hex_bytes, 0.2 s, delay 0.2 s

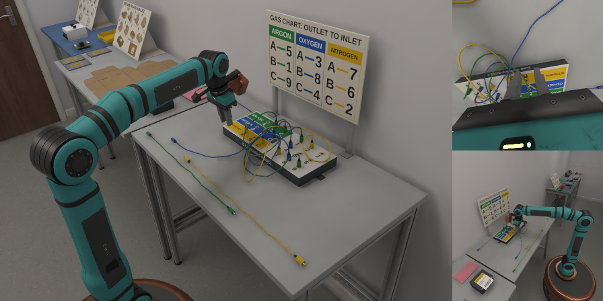R -57 687 1165, 11 99 8, -60 1 80, 26. Base. Camera 1717, -5 57 82, 100 8 0

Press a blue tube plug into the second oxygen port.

854A0884D6DB67F50AC2B800800800
